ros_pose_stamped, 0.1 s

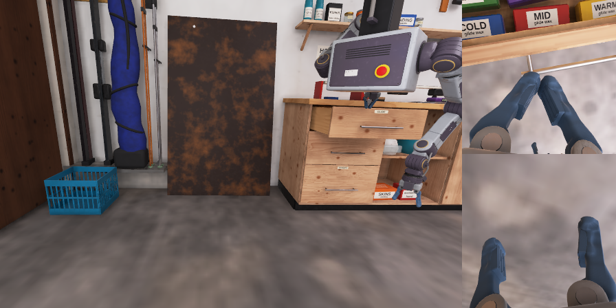R 110 -200 472, 0 0 -100, 0 -100 0, 72. L 355 106 867, 37 23 -90, 51 -86 -1, 0. Base. Camera -1080 -379 883, 63 74 -24, 76 -64 4
right_pose: {position: {x: 0.1101, y: -0.1996, z: 0.4718}, orientation: {x: 1.000, y: 0.000, z: 0.000, w: 0.001}}
right_gripper: {position: 0.0720}
left_pose: {position: {x: 0.3547, y: 0.1064, z: 0.8674}, orientation: {x: -0.941, y: -0.255, z: -0.212, w: 0.064}}
left_gripper: {position: 0.0000}
base: {forward: 0.0000, left: 0.0000, turn_left: 0.000}

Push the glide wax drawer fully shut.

right_pose: {position: {x: 0.1103, y: -0.1994, z: 0.4717}, orientation: {x: 1.000, y: 0.000, z: 0.000, w: 0.000}}
left_pose: {position: {x: 0.3557, y: 0.1078, z: 0.8193}, orientation: {x: -0.940, y: -0.260, z: -0.212, w: 0.061}}
base: {forward: -0.0001, left: 0.0001, turn_left: 0.000}
